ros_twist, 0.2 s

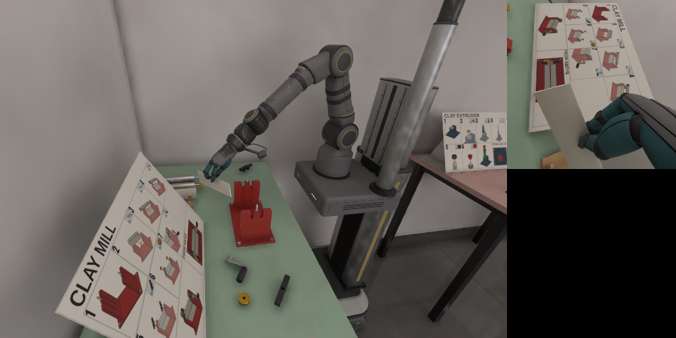R 538 121 156, 34 -18 -92, 75 65 16, 0, tips 13 35 103, 18 43 106, 3 45 105. Base. Camera 555 751 536, -20 -85 -48, -98 20 5

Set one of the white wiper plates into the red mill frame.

twist: {linear: {x: -0.038, y: 0.012, z: 0.003}, angular: {x: -0.02, y: 0.00, z: -0.26}}
gripper: {position: 0.000}
thumb: {thumb_x: 0.000, thumb_y: 0.000, thumb_z: 0.000}
index: {index_x: 0.000, index_y: 0.000, index_z: 0.000}
middle: {middle_x: 0.000, middle_y: 0.000, middle_z: 0.000}
cmd_vel: {linear: {x: 0.000, y: 0.000}, angular: {z: 0.00}}
